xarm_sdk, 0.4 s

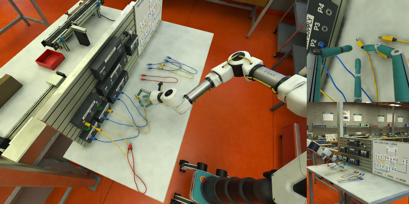R 695 -328 51, 69 -21 -69, -66 20 -72, 32, tips 0 -22 199, 19 11 199, -20 12 199. Base. Camera 471 135 899, 14 -47 -87, -95 -32 2
arm.set_servo_cartesian([695.0, -328.3, 50.9, -133.6, 0.2, -106.9])
arm.set_gripper_position(157)
arm.move_thumb(0.0, -22.2, 199.5)
arm.move_index(19.4, 11.4, 199.5)
arm.move_middle(-19.9, 11.6, 199.1)
base.move(0.0, 0.0, 0.0)

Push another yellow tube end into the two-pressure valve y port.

arm.set_servo_cartesian([723.7, -342.7, 22.1, -134.1, -0.2, -117.2])
arm.set_gripper_position(77)
arm.move_thumb(0.0, -16.0, 198.4)
arm.move_index(12.5, 6.9, 198.0)
arm.move_middle(-13.8, 7.5, 198.1)
base.move(-0.1, -0.1, 0.0)
